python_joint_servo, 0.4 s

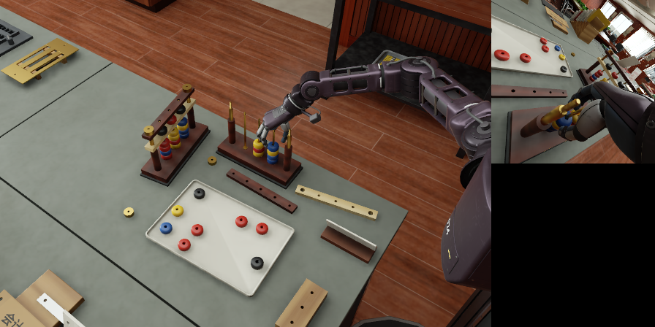R joints 56 68 -68 80 92 -42 -21, 529 -371 119, 0 0 -100, 91 42 0, 39, tips 12 14 105, 20 65 105, 5 65 106, -8 33 53, -18 32 47. Torso joints 717. Base. Camera 366 533 1061, 18 -64 -75, -97 -26 -1
arm.servo_j([0.974, 1.189, -1.192, 1.392, 1.612, -0.739, -0.367])
arm.gripper.move(0.039)
arm.move_thumb(0.012, 0.014, 0.105)
arm.move_index(0.020, 0.065, 0.105)
arm.move_middle(0.005, 0.065, 0.106)
arm.move_ring(-0.008, 0.033, 0.053)
arm.move_little(-0.018, 0.032, 0.047)
torso.move(0.717)
base.move(0.000, 0.000, 0.000)

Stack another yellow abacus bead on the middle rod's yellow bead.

arm.servo_j([1.059, 1.234, -1.151, 1.464, 1.595, -0.863, -0.304])
arm.move_thumb(0.013, 0.013, 0.105)
arm.move_middle(0.005, 0.065, 0.105)
arm.move_ring(-0.008, 0.033, 0.055)
arm.move_little(-0.018, 0.032, 0.048)
